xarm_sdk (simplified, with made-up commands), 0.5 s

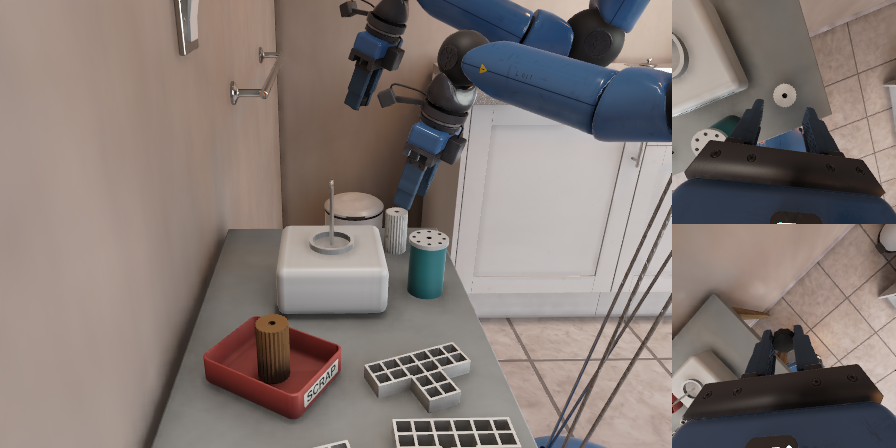R 581 -198 215, 34 -10 -93, -28 -96 0, 28. L 450 -24 107, 28 -8 -96, -26 -97 0, 56. Base. Camera 354 809 428, 23 -88 -41, -97 -26 1
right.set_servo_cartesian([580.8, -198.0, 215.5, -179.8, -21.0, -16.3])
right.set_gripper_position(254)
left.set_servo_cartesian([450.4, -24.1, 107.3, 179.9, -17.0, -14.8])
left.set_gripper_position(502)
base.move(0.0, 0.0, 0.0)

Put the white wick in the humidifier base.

right.set_servo_cartesian([580.8, -197.9, 215.6, -179.8, -21.0, -16.3])
right.set_gripper_position(0)
left.set_servo_cartesian([458.4, -27.0, 90.0, 179.8, -17.0, -14.7])
base.move(0.1, 0.0, 0.0)
